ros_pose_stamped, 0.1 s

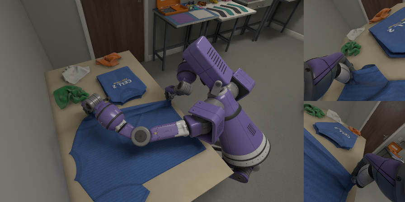R 391 71 862, 5 -2 -100, 94 -35 6, 0, tips 14 45 121, 19 59 125, 5 58 124, -12 54 122. L 670 473 865, 4 1 -100, -100 7 -4, 0, tips 6 -59 115, 20 -40 119, 2 -65 129, -13 -49 121. Base. Camera -39 762 1697, 44 -53 -73, -76 -65 2
right_pose: {position: {x: 0.3911, y: 0.0710, z: 0.8618}, orientation: {x: 0.820, y: 0.572, z: 0.016, w: 0.025}}
right_gripper: {position: 0.0000}
right_thumb: {thumb_x: 0.0142, thumb_y: 0.0445, thumb_z: 0.1213}
right_index: {index_x: 0.0188, index_y: 0.0589, index_z: 0.1247}
right_middle: {middle_x: 0.0048, middle_y: 0.0577, middle_z: 0.1237}
right_ring: {ring_x: -0.0122, ring_y: 0.0542, ring_z: 0.1217}
left_pose: {position: {x: 0.6695, y: 0.4731, z: 0.8654}, orientation: {x: -0.682, y: 0.731, z: -0.012, w: 0.018}}
left_gripper: {position: 0.0000}
left_thumb: {thumb_x: 0.0058, thumb_y: -0.0595, thumb_z: 0.1149}
left_index: {index_x: 0.0204, index_y: -0.0403, index_z: 0.1195}
left_middle: {middle_x: 0.0024, middle_y: -0.0647, middle_z: 0.1293}
left_ring: {ring_x: -0.0127, ring_y: -0.0490, ring_z: 0.1214}
base: {forward: 0.0000, left: 0.0000, turn_left: 0.000}

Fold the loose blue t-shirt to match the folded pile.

right_pose: {position: {x: 0.3904, y: 0.0708, z: 0.8621}, orientation: {x: 0.820, y: 0.572, z: 0.016, w: 0.025}}
right_thumb: {thumb_x: 0.0200, thumb_y: 0.0721, thumb_z: 0.1055}
right_index: {index_x: 0.0195, index_y: 0.0382, index_z: 0.1162}
right_middle: {middle_x: 0.0049, middle_y: 0.0491, middle_z: 0.1197}
right_ring: {ring_x: -0.0122, ring_y: 0.0546, ring_z: 0.1217}
left_pose: {position: {x: 0.6702, y: 0.4710, z: 0.8654}, orientation: {x: -0.683, y: 0.730, z: -0.013, w: 0.022}}
left_thumb: {thumb_x: 0.0189, thumb_y: -0.0736, thumb_z: 0.1068}
left_index: {index_x: 0.0191, index_y: -0.0340, index_z: 0.1158}
left_middle: {middle_x: 0.0051, middle_y: -0.0435, middle_z: 0.1188}
